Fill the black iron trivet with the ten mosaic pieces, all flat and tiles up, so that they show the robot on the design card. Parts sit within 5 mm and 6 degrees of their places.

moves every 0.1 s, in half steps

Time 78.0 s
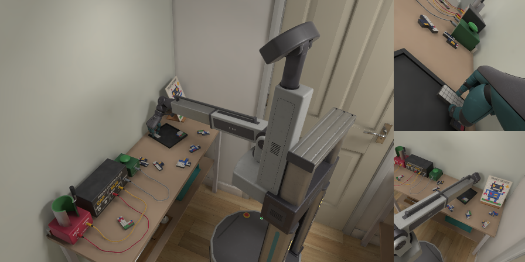C538 R435799625495600503436499423004t517528622i517562622m507532570r492529564l483531556e471744630

hold
Rt501511497i501490498r500500499
Rt501500500i500499500r500500501
Rt500499500i500501500r499500500
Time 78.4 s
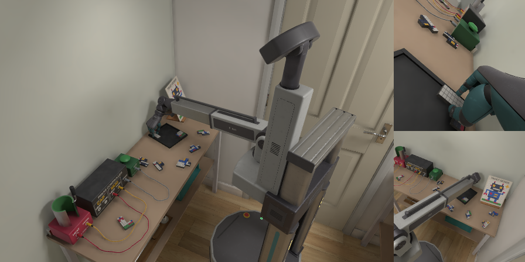C538 R435799625495600503436499423006t517527622i516563622m507532570r492529564l483531557e471744630

Rr500500499
Rt500500499i500501500r500500499
Rt500499500i500501500
Rt500495500i500505500m500500501r500500501l500500501
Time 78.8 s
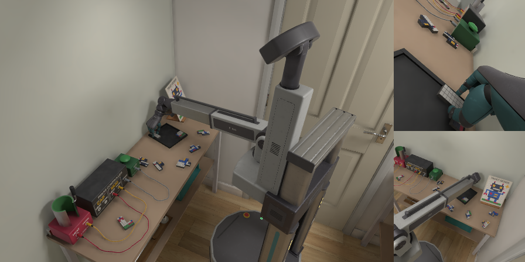C538 R435799625495600503436499423008t517525622i516565623m507532570r492528564l483531557e471744630

Rt499495500i499508500m500500503r500501505l500500502
Rt499497500i499507500m499502511r500501506l500500508
Ri499504500m499501507l500500508
Rt499501500m499503508r499502508l500502510
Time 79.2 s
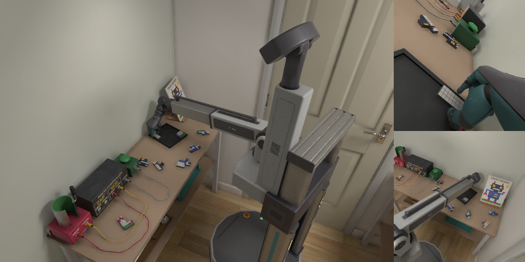C538 R435799625495600503436499423016t516522622i515573623m506533578r492529571l482530564e471744630

Rm500502507
R501492502m500502508r499501506l500502505
R501476502m500501505
R501468493m500501503r500500501l500500502
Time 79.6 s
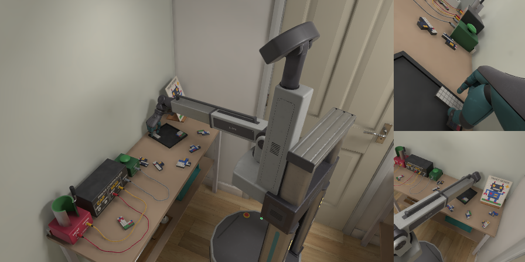C538 R435796625495600503436499423017t515522622i515573623m506535586r491531578l482532569e471742630

R505474476500502500500
R510482457499506498500
R514488437499508498500
R515494419499508498500
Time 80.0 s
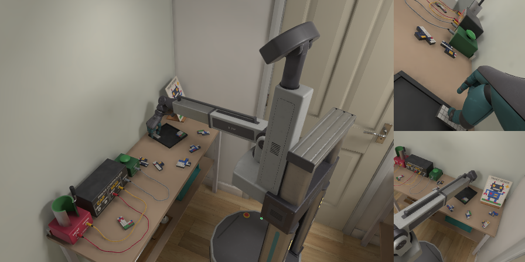C538 R437792614496600504432500426017t515522622i515572623m506536587r491531578l482532570e474738621

R518498410497508499500
R520500406497508499500
R520498406497508499500
R520498404497510497500
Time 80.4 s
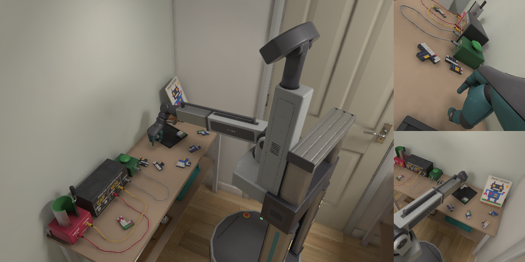C538 R441792593497600502428500431017t515522622i515572623m506536587r491531578l482532570e479738602

R520500406497510497500
R520500406497508499500
R520500406497508499500
R519502409497508499500
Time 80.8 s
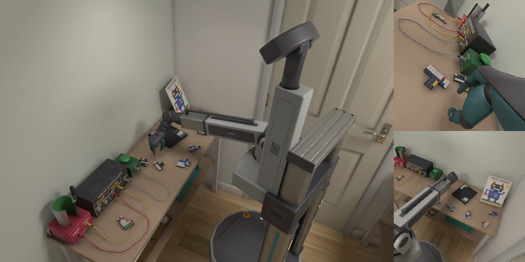C538 R445792573499600501423500436017t515522622i515572623m506536587r491531578l482532570e486738583

R519506413497508499500
R517514427497508499500
R511522445497506499500
R505520467
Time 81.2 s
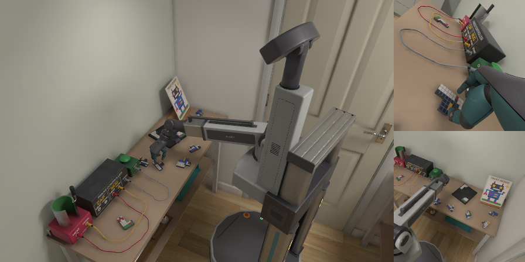C538 R448795558500600500420500440017t515522622i515572623m506536587r491531578l482532570e490740568

R503512488
R502502499500500500500
hold
hold
R500500504
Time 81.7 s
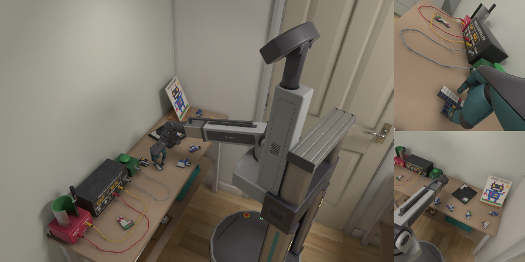C538 R449796557500600500420500440017t515522622i515572623m506536587r491531578l482532570e491741566

hold
R500500504
R500500504
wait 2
R499502503t500499500i500501500
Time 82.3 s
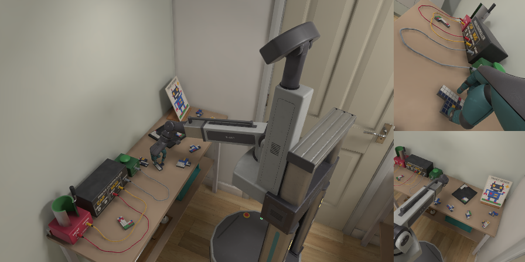C538 R448796557500600500420500440017t515522622i515572623m506536587r491531578l482532570e491741567

R499504503t500496500i500505500
R501506502500502500500t500492500i500508500
R501506502t500489500i500510500
R501506502t500490500i500509500
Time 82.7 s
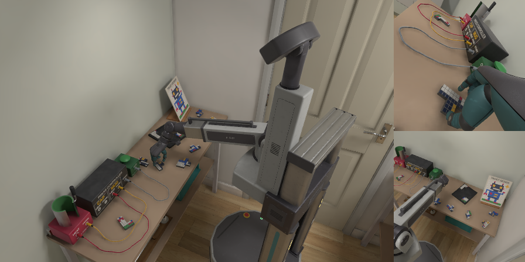C538 R448798557500600500420500441030t515514622i515581623m506536587r491531578l482532570e491742567

R501506502
R501512502
R501518502
R501516502
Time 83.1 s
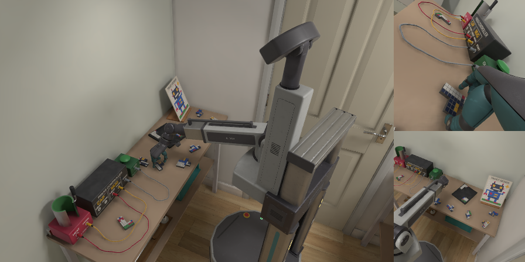C538 R448801557500600500420500441036t515509622i515585623m506536587r491531578l482532570e491744567

R501512502
hold
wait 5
R501498502
hold
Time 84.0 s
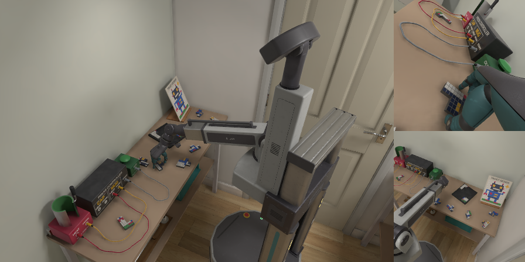C538 R448802557500600500420500441036t515509622i515585623m506536587r491531578l482532570e491745567

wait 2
Rt500504500i500496500
Rt500508500i500493500
Rt500511500i500490500
Rt500509500i500494500
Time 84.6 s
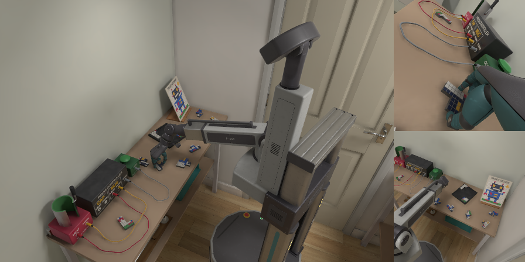C538 R448802557500600500420500441027t515516622i515579623m506536587r491531578l482532570e491745567

Rt500496500i500499500
Rt500502499i500491500m500500498r500500498l501500499
Rt501511497i501482498m500498496r500499496l501499497
Rt502520496i502478497m500498496l502499496
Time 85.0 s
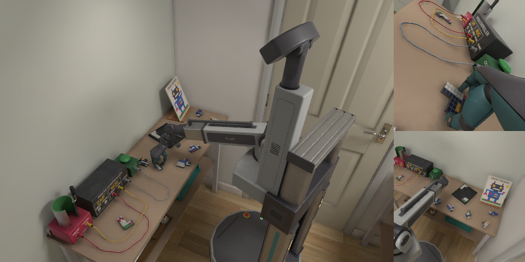C538 R448802557500600500420500441027t515514622i515576623m506536585r491531577l482532569e491745567

R501492502t502520496i502481497m500498496r500499496l502499496
R501480502t502524494i503478496m500498496r500499496l502500496
R500466511497504499500m500498496r500499496l501500496
R499458529497512499500i502478496m500499496r500499496l501499496
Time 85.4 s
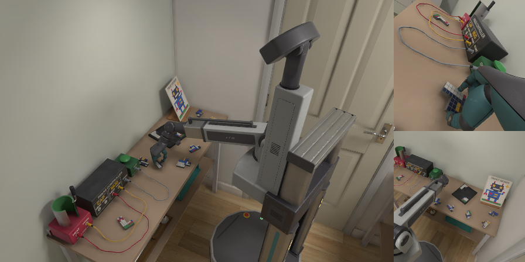C538 R448796559500600500418500442024t516515622i516576623m507533580r492529572l484531563e491742567

R498460551500522500500t501522495m500499496r500499496l501499496
R499472572500532500500m500499496r500499496
R499484592500540500500m500499496r500499496l500500498
R496494602500546500500m500499496r500499496
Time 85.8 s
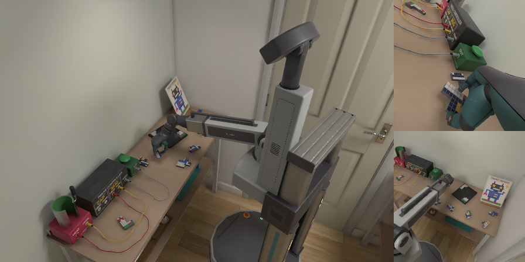C538 R448791575500600499407500465023t515515622i515576623m507532575r492528569l484530559e494737575

R498498606500548500500
R498500606502548499500m500500497r500500496l500501499
R497500608502548499500
R497502608503548501500
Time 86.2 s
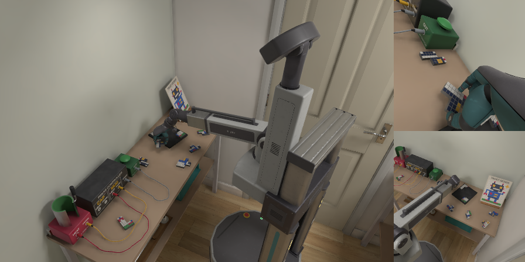C538 R447791597500600499400500499023t515515622i515576623m507532572r492528566l483531557e495737586

R497502608503550501500m500501498r500501497
R499500607502550499500
R498500606502548499500
R496500606503548501500
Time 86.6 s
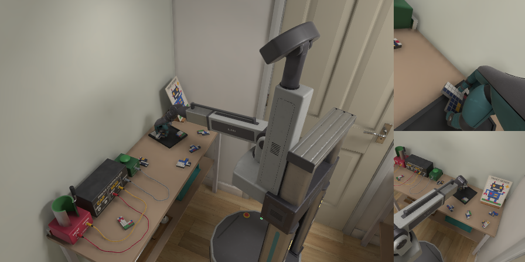C538 R447791617500600499405501530024t515515622i515576623m507532570r492529564l483531557e494737597

R497502604503548501500
R498504601502546499500
R498508586500538500500
R497514564502528499500
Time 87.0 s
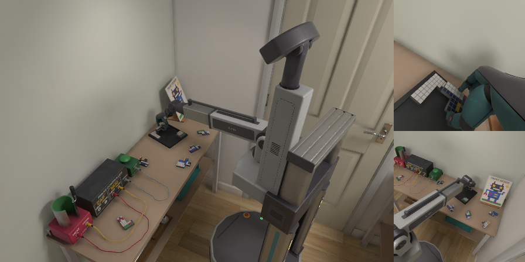C538 R447792637500600499419501559024t515515622i515576623m507532570r492529564l483531557e490738608

R498516540502518499500
hold
R502502504
hold
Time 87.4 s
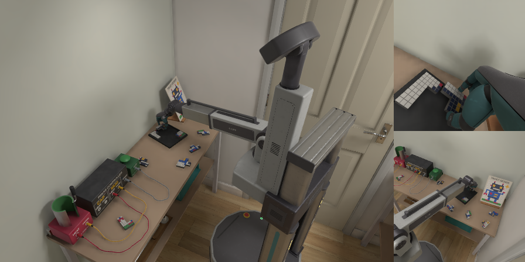C538 R447794642500600499424500565024t515515622i515576623m507532570r492529564l483531557e488740611

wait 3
R498502501
hold
R500500500t500521495i503477496l501500500
hold
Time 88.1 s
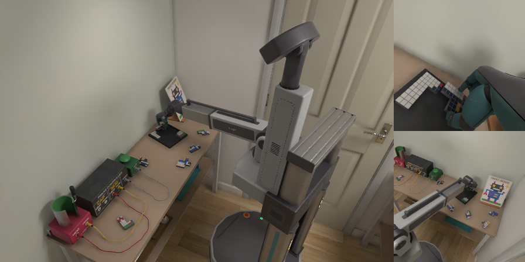C538 R446794642500600500424500565024t515515622i515576623m507532570r492529564l483531557e488740611

hold
R500504500502502499500
R500510500501502497500
R500514500
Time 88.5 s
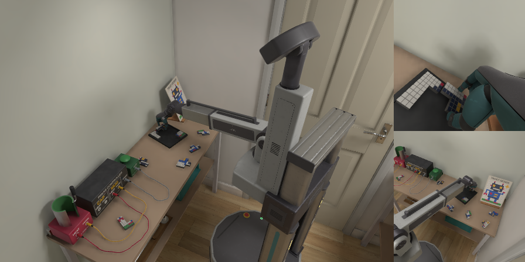C538 R446795642501600500425501566024t514516622i515576623m507533570r492529564l483531556e488741610

R501514502
R501512502
R501510502
R499506503
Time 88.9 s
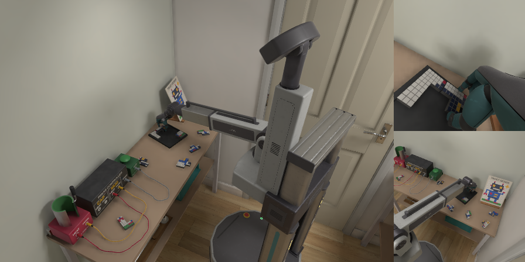C538 R446798642501600500425501566024t514516622i515576623m507533570r492529564l483531556e488743610

R497502503
hold
Rt502521495
hold
hold
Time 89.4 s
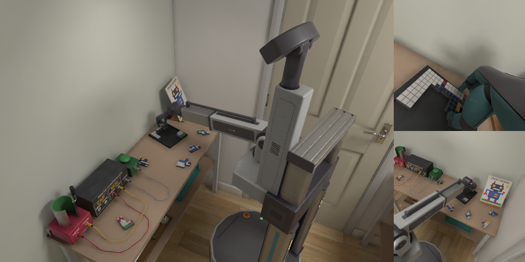C538 R446798642501600500425501566024t514515622i515576623m507533570r492529564l483531556e487743610

Rt501511498i501488499r500500499
Rt499500500i499500500r500499500
Rt500499500i500501500r499500500
Rr500501500
Rt500499500i501500500r500501500
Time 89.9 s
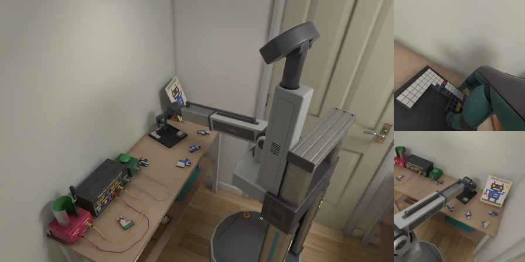C538 R446798642501600500425501566026t514514622i515578623m507533570r492528565l483531556e487743610

Rt500499500i501500500
Rt499495500i500505500m500500501l500500501
R501500502t500493499i500509499m500501508r500500505l499500505
Rt500495500i499507500m500501511r500499506l500499507
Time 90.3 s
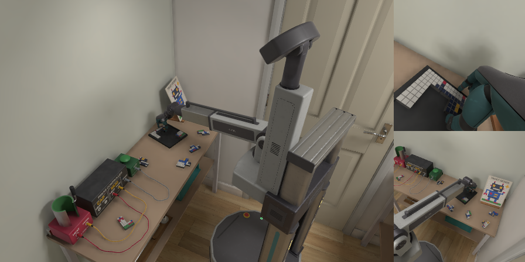C538 R446798642501600500425501566033t514510622i516582623m507533572r492529566l483531557e487743610

Rt501499500m500502511r499501509l499501507
R501492502t501502500m500503509l500501504
R501476502m500503506r499502505l500501503
R511470504m499502504r500502504l500501506
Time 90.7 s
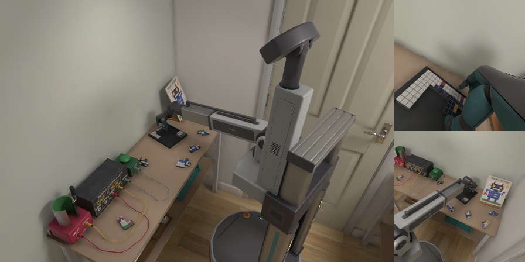C538 R446796642501600500425501566037t515509622i515586623m507535584r491530575l482531564e487741610

R527476506
R550484509r500501502l500501505
R572488515m500500501
R590492518500502500500
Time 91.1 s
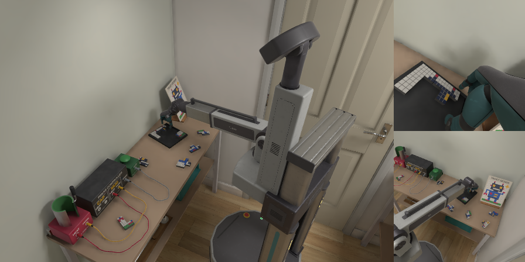C538 R456792644501600500425501566037t515509622i515586623m506536586r491532578l482532570e496738611

R601494517
R605496516
R606498519500502500500
R604498523
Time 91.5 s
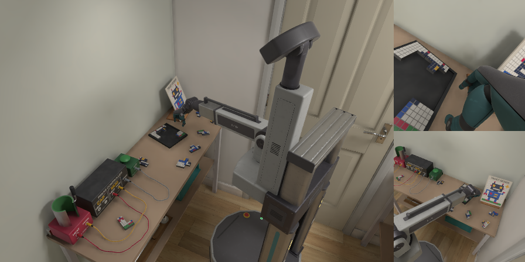C538 R475791647501600500425500567037t515510622i515586623m506536587r491532579l482532570e516737612

R604498529500502500500
R600500535497504499500
R598502540497504499500
R596504546500504500500
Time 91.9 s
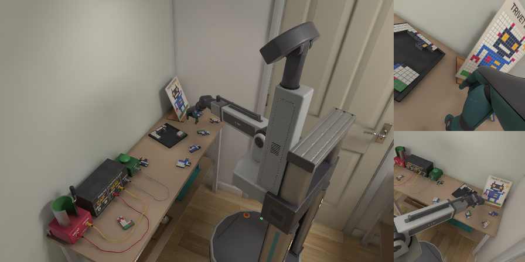C538 R500791654500600499427500568037t515510622i515586623m506536587r491532579l482532570e535736617

R595504548500504500500
R594504551499504498500
R595504553499506498500
R593506549
